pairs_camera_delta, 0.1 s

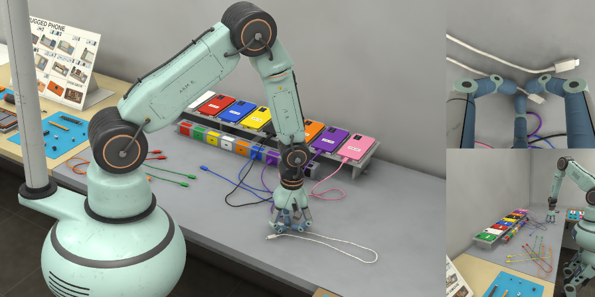R 178 218 1584, 0 85 53, -91 -22 36, 15, tips 0 -15 130, 13 8 132, -14 8 132. Base. Camera 1019, 0 -85 -53

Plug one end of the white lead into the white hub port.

position x=-1 y=+3 z=+2 rotation rx=-0.4 ry=-0.2 rz=+0.3 grip=-4 thumb thumb_x=+0 thumb_y=-2 thumb_z=+2 index index_x=-4 index_y=-2 index_z=+0 middle middle_x=+4 middle_y=-2 middle_z=+0 | base forward=+0 left=+0 turn_left=+0.0
